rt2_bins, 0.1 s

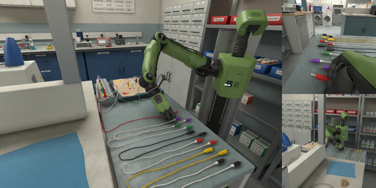R 462 -283 -5, -27 44 -86, 86 51 0, 0, tips 17 38 105, 22 53 106, 7 44 70, -10 40 62. Base. Camera 1058 -207 411, -83 -34 -45, -38 93 1

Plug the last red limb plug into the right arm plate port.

0 128 127 130 128 128 128 255 127 126 130 127 129 130 128 128 127 128 128 127 128 128 128
